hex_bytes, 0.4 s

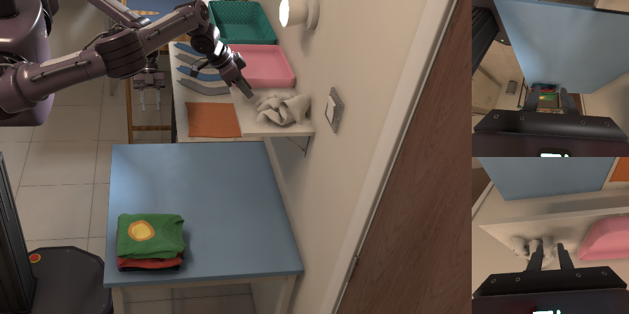R 105 753 1235, 63 77 8, -14 1 99, 28. L -209 994 1461, 14 75 -65, 98 -4 17, 40. Base. Camera 1203, 6 63 77, 100 -9 0

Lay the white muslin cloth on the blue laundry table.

7E4802849800800800BE180B80D7F58027F2801A3C800800800
